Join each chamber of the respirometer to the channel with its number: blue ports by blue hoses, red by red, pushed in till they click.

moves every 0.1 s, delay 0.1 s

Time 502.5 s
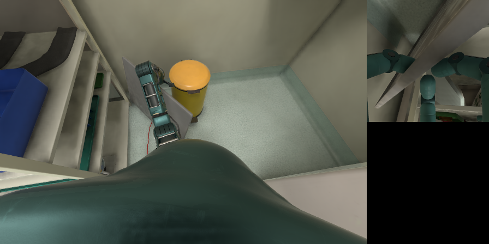C563 R455652383463589525431491428015t500478636i511506636m489506636e484627300 E508563

Ri496498500m504498500
Ri496498500m504498500
Ri496498500m504498500
Rt500504499i497499498m503498498
Rt500512494i488493489m512493488
Rt500519488i479488477m521488476
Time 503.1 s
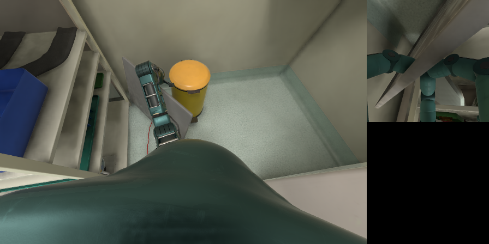C563 R455652383463589525431491428008t500480636i507504637m494504637e484627300 E508563

Rt500522483i474485468m526485467
Rt500518486
Rt500519485i473484468m528484467
R501500500
Rt500519485
Rm528484465
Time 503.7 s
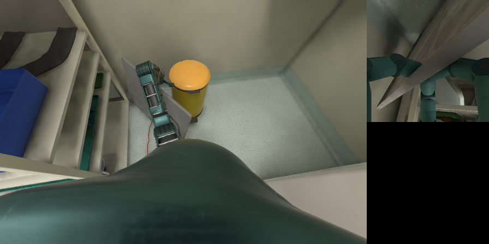C563 R455652383462589525431491428002t500486634i506503636m495503636e484627300 E508563

hold
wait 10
R497499497502500498500
R495498494
R493497493503501497500
R494497493503501497500
